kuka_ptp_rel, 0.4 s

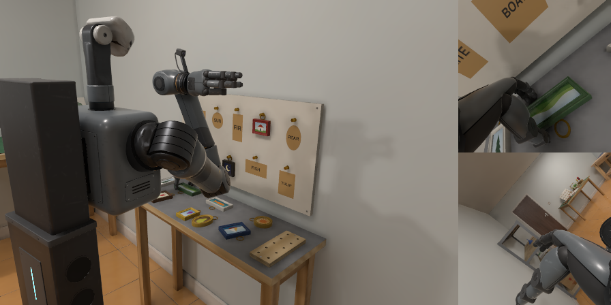R joints 51 0 -20 130 -116 -111 85, 289 -258 571, 62 -78 0, -78 -62 0, 96, tips 17 -10 123, 29 104 124, 6 104 124, -13 40 66. L joints 46 62 -69 90 45 -38 46, 657 272 23, 0 2 -100, -98 18 1, 74, tips 17 -1 124, 28 -92 125, 6 -92 125, -13 -40 67. Torso joints 587. Base. Camera -431 -726 596, 80 54 -26, 56 -83 2

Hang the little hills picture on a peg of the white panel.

L: PTP_REL {A1 -0.24, A2 -0.39, A3 -0.08, A4 -0.53, A5 -0.31, A6 0.34, A7 0.03}
L: GRIP(72.3)
L: SET_thumb({thumb_x 0.0, thumb_y -2.2, thumb_z 0.0})
L: SET_index({index_x -0.1, index_y 1.4, index_z 0.0})
L: SET_middle({middle_x 0.0, middle_y 1.9, middle_z 0.0})
